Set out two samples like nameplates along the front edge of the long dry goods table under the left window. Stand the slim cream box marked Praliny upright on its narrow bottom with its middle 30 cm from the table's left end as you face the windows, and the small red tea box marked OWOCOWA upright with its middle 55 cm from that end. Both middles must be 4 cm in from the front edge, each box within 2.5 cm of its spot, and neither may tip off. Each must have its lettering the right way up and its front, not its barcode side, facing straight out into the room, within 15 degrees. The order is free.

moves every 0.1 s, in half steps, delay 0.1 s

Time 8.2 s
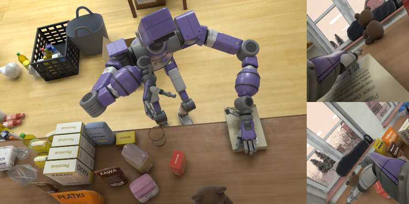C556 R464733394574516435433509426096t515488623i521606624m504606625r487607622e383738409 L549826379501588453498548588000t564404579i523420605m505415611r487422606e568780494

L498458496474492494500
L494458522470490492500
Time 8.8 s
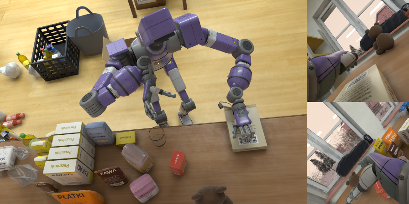C556 R464733394574516435433509426096t515488623i521606624m504606625r487607622e383738409 L547813389514568428495573568000t564404579i523420605m505415611r487421605e565793509

L483488592464488491500e465540595
L484500590464488491500e452544590
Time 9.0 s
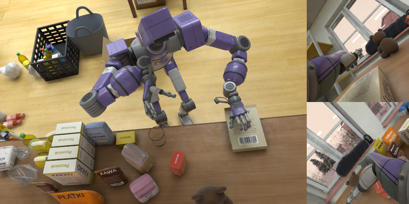C556 R464733394574516435433509426096t515488623i521606624m504606625r487607622e383738409 L546811399520558421495581558000t564404579i523420605m505415611r487421605e562797519

L485508589462488490500e449540584
L485512586465488489500
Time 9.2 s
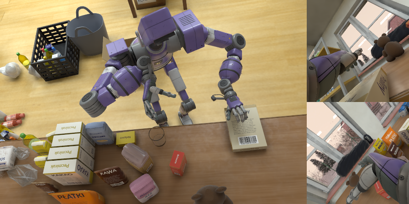C556 R464733394574516435433509426096t515488623i521606624m504606625r487607622e383738409 L544810409525546415495588547000t564404579i523420605m505415611r487421605e558801529

L484516583465488489500
L485522577464486491500
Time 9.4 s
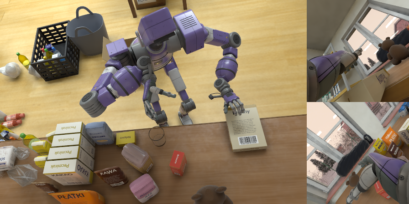C556 R464733394574516435433509426096t515488623i521606624m504606625r487607622e383738409 L543811418531534411497594535000t564404579i523420605m505415611r487421605e553804537

L485528570464488491500
L487534562464488491500
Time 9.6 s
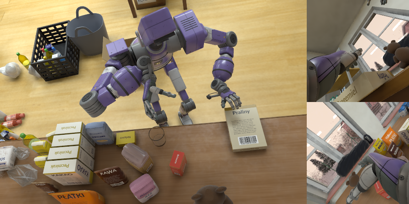C556 R464733394574516435433509426096t515488623i521606624m504606625r487607622e383738409 L542813425536521409499598522000t564404579i523420605m505415611r487421605e549806542

L487540557464488491500
L488542556464488491500
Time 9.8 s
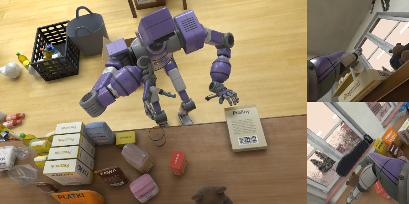C556 R464733394574516435433509426096t515488623i521606624m504606625r487607622e383738409 L541816432540508409502600509000t564404579i523420605m505415611r487421605e545809544

L488538553466488492500
L490530541472490493500
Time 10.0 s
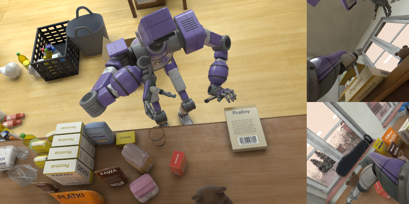C556 R464733394574516435433509426096t515488623i521606624m504606625r487607622e383738409 L540819438544494410505600496000t564404579i523420605m505415611r487421605e541813544

L493522528481494496500
L497512512492498498500
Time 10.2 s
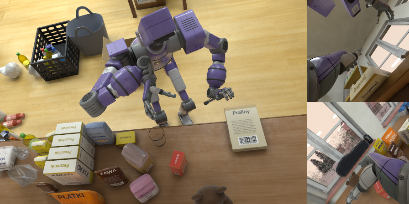C556 R464733394574516435433509426096t515488623i521606624m504606625r487607622e383738409 L539822442546485413508599487000t564404579i523420605m505415611r487421605e537816543

hold
hold
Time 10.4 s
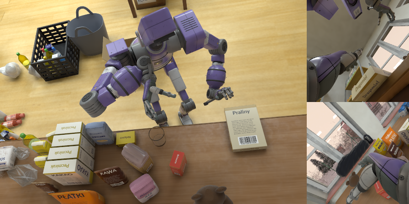C556 R464733394574516435433509426096t515488623i521606624m504606625r487607622e383738409 L539823443547483413508598485000t564404579i523420605m505415611r487421605e536817542

hold
L500500500t502502502i500499502
Lt512522515i499494511m500498503r500499502
Lt506553533i499483517m500491508r500494508
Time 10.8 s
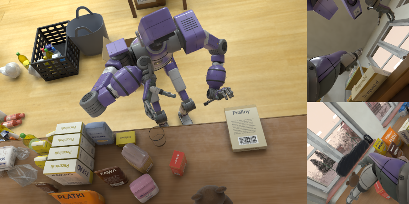C556 R464733394574516435433509426096t515488623i521606624m504606625r487607622e383738409 L539823443547483413508599485000t565405580i523420606m505415611r487421605e536817542

Lt477579541i499477514m500485511r501482514
Lt443583527i499484506m500486509r501480512
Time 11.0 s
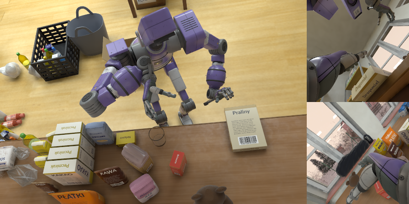C556 R464733394574516435433509426096t515488623i521606624m504606625r487607622e383738409 L539823443547483413508599485002t575428596i522410618m505412616r487419609e536817542

Lt451551512i499497502r501484506
Lt469527498i499500500m500494502
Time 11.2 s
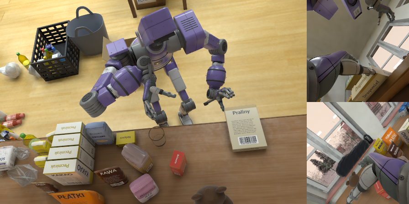C556 R464733394574516435433509426096t515488623i521606624m504606625r487607622e383738409 L539823443547483413508599485072t548484625i522395624m504400623r487403620e536817542

Lt489511497r500496501
Lt494506498r500497500
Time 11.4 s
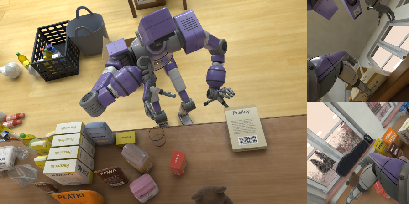C556 R464733394574516435433509426096t515488623i521606624m504606625r487607622e383738409 L539823443547483413508599485095t521506625i521396625m504396625r488396621e536817542

hold
hold
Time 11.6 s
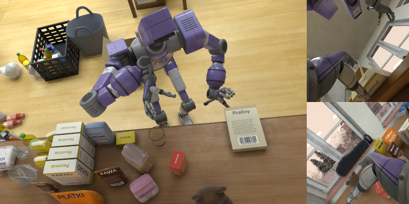C556 R464733394574516435433509426096t515488623i521606624m504606625r487607622e383738409 L539823443547483413508599485096t516512623i521399626m504394625r488394622e536817542

L505500491t500495501i500498499m500501500r500501500
L512500479t500489501i500504500m500507500r500507500
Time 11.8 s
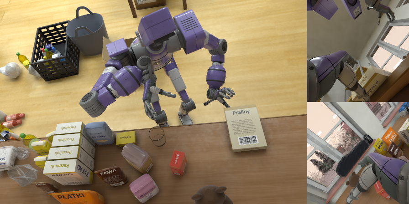C556 R464733394574516435433509426096t515488623i521606624m504606625r487607622e383738409 L539823443547483413508599485096t515512623i521399626m504394625r488394621e536817542

L518500464t500485501i500508500m500512500r500513500
L524500454500498500500t500487500m500512500r500512500
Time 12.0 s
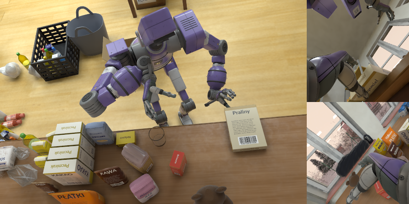C556 R464733394574516435433509426096t515488623i521606624m504606625r487607622e383738409 L541823440547483413508599485087t515503624i520404627m504399625r488399621e536818541

L527500453t500489500i501504498m500512500r500512500
L525500457t500494500i501506499m500511500r500505500
